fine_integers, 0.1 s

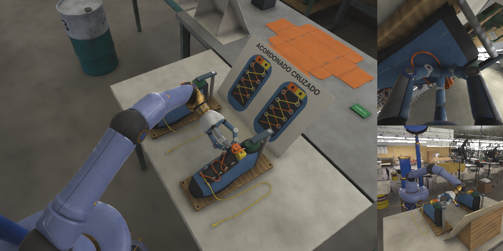R 643 51 122, 14 -93 -34, 44 -25 87, 0, tips 0 -6 135, 7 4 135, -6 4 134. Base. Camera 279 -277 856, 31 53 -79, 86 -50 0
64263,5101,12201,18451,5261,-1713,0,0,-568,13463,702,431,13460,-611,394,13390,0,0,0

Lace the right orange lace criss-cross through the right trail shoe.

64204,5388,12372,18452,5263,-1709,0,0,301,12861,-380,-182,12578,376,-215,12602,0,-3,4
